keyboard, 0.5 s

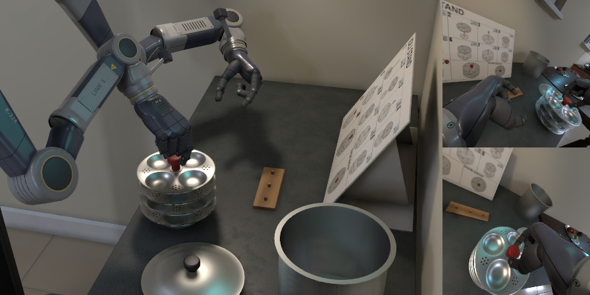R -114 731 1070, 1 100 1, 79 0 -61, 15, tips 14 25 124, 15 65 125, 7 45 63, -10 43 56, -22 42 51. L 7 721 1286, -43 50 -75, -87 0 49, 33, tips 15 -14 124, 15 -80 125, 7 -44 74, -10 -40 66, -21 -39 60. Base. Camera 884, -1 55 83, 100 3 0

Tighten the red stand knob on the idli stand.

R> d1 r1 q28 z10 thumb -1 -17 2 index -1 18 2 middle 0 0 2 ring 0 -1 2 little 0 -1 1
